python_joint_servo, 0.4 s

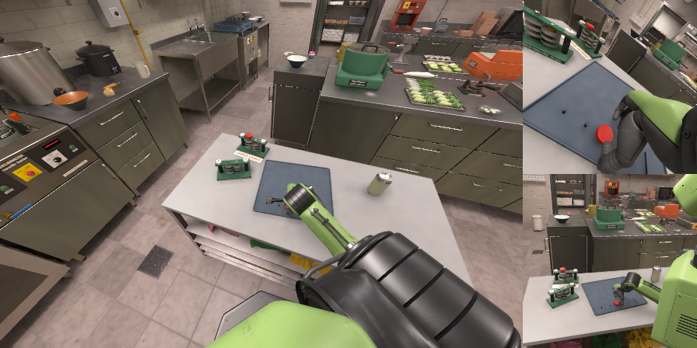R joints -10 29 131 -96 53, 391 -312 33, 0 0 -100, 75 -66 0, 28, tips 16 17 107, 16 76 108, 6 44 74, -10 41 66. Torso joints 578. Head -28 49. Camera 119 -37 633, 58 -31 -75, -48 -88 0
arm.servo_j([-0.167, 0.507, 2.290, -1.674, 0.920])
arm.gripper.move(0.028)
arm.move_thumb(0.016, 0.017, 0.107)
arm.move_index(0.016, 0.076, 0.108)
arm.move_middle(0.006, 0.044, 0.074)
arm.move_ring(-0.010, 0.041, 0.066)
torso.move(0.578)
head.move(-0.495, 0.847)

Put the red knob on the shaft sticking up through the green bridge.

arm.servo_j([-0.169, 0.502, 2.282, -1.661, 0.911])
arm.move_ring(-0.010, 0.040, 0.065)
